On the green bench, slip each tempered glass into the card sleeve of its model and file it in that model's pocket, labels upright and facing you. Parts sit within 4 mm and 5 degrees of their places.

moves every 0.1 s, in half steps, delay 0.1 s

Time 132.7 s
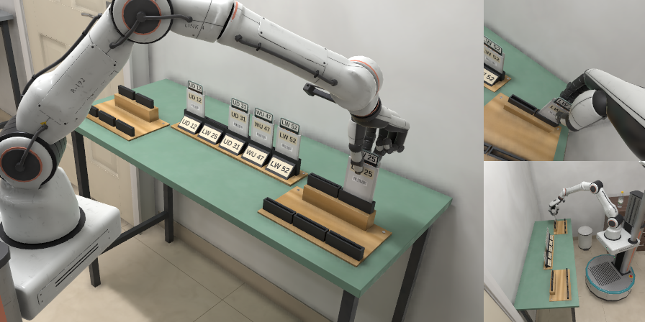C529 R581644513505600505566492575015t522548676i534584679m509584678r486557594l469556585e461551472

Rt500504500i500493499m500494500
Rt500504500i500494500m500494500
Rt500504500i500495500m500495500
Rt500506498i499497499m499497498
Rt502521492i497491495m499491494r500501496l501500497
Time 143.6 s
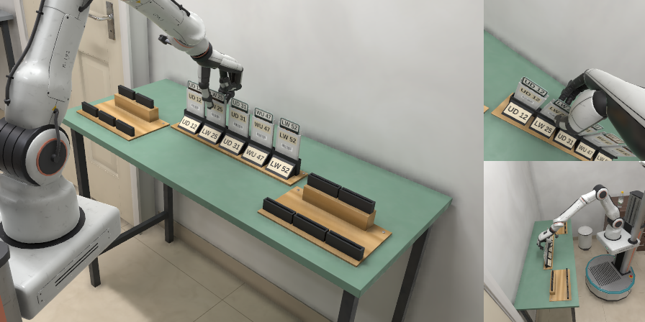C529 R489651619505600507565492576036t522538677i533595678m509595678r486557593l469555584e425542505

R499424496r500500501
R494422492
R486430483500500500500
R471440467
R454448447
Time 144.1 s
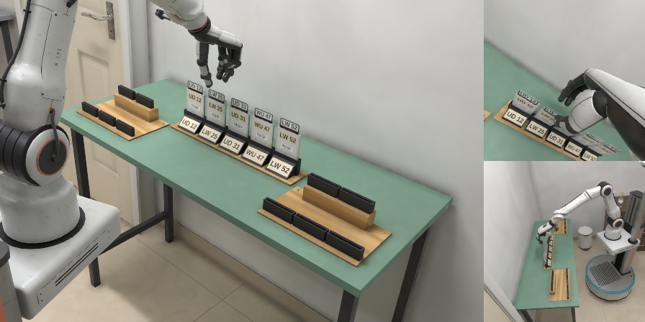C529 R486632615505600507565491575036t522538677i534595678m509595678r486557594l469555584e420536496

R444462434
R442474433
R447484440
R457488453
R470494465
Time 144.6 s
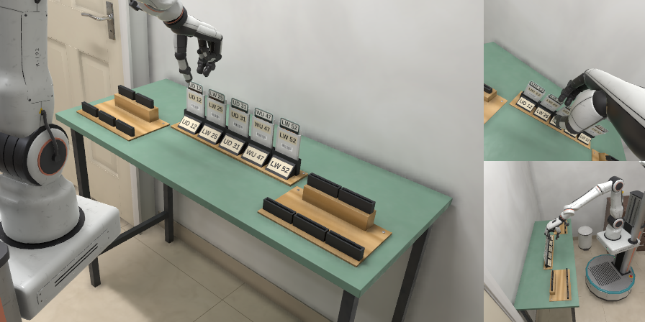C529 R472625600506600508565490575036t522538677i534595678m509595678r486557594l469555584e409531477

R481496476
R490500487
hold
hold
R501498499
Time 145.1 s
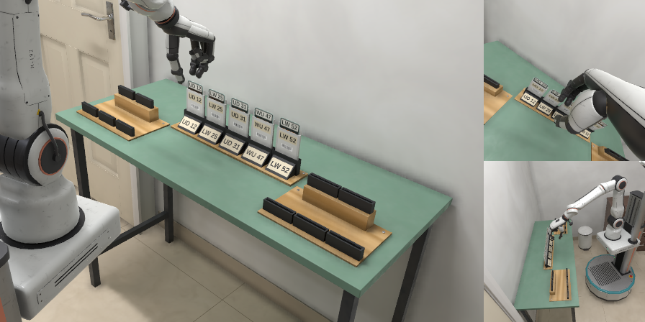C529 R469625597505600507565491575036t522538677i534595678m509595678r486557594l469555584e408531474

hold
hold
hold
hold
hold
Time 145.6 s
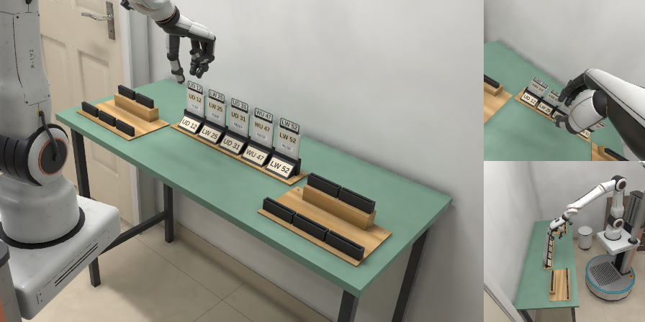C529 R469625596505600507565492575036t522538677i534595678m509595678r486557594l469555584e408531474

hold
hold
hold
hold
hold
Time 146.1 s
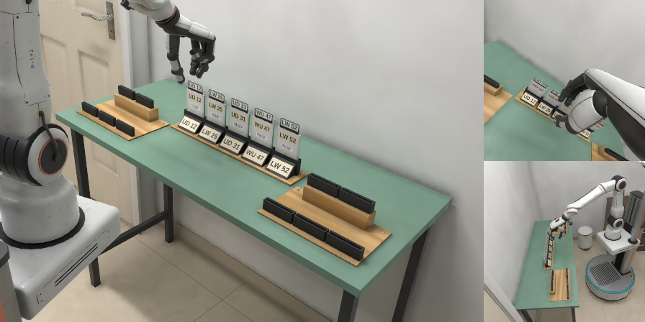C529 R469625597505600507565492575036t522538677i534595678m509595678r486557594l469555584e408531474

done
